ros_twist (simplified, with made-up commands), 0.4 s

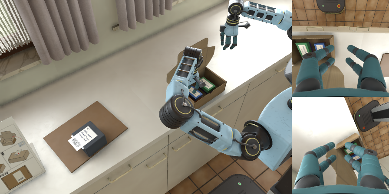R 538 -179 234, -2 2 -100, -86 51 3, 23, tips 19 -20 130, 19 18 129, -19 19 129, -19 -19 129. L 451 155 182, 2 0 -100, -1 100 0, 30, tips 19 24 130, 19 -22 130, -19 -23 130, -19 22 130. Base. Camera -146 755 1119, 56 -34 -76, -57 -82 -5

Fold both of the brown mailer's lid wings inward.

right_twist: {linear: {x: 0.132, y: 0.074, z: -0.012}, angular: {x: 0.16, y: 0.03, z: 0.92}}
right_gripper: {position: 0.034}
right_thumb: {thumb_x: 0.000, thumb_y: -0.007, thumb_z: 0.003}
right_index: {index_x: 0.000, index_y: 0.013, index_z: 0.002}
right_middle: {middle_x: 0.000, middle_y: 0.013, middle_z: 0.002}
right_ring: {ring_x: 0.000, ring_y: -0.013, ring_z: 0.002}
left_twist: {linear: {x: 0.095, y: 0.061, z: 0.088}, angular: {x: 0.04, y: 0.03, z: -1.45}}
left_gripper: {position: 0.034}
left_thumb: {thumb_x: 0.000, thumb_y: 0.012, thumb_z: 0.004}
left_index: {index_x: 0.000, index_y: -0.025, index_z: 0.006}
left_middle: {middle_x: 0.000, middle_y: -0.023, middle_z: 0.006}
left_ring: {ring_x: 0.000, ring_y: 0.025, ring_z: 0.006}
cmd_vel: {linear: {x: 0.000, y: 0.000}, angular: {z: 0.000}}
